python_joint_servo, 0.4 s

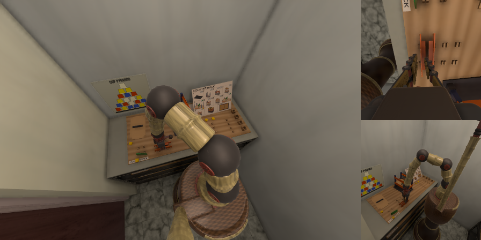R joints -30 22 47 98 -1 13 -59, 413 225 82, 0 -1 -100, 100 0 0, 20. Torso joints 397. Base. Camera 44 177 1053, 51 -14 -85, -26 -96 0
arm.servo_j([-0.532, 0.389, 0.815, 1.717, -0.015, 0.219, -1.023])
arm.gripper.move(0.020)
torso.move(0.397)
base.move(0.000, 0.000, 0.000)

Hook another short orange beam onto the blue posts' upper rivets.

arm.servo_j([-0.530, 0.416, 0.826, 1.699, 0.012, 0.195, -1.052])
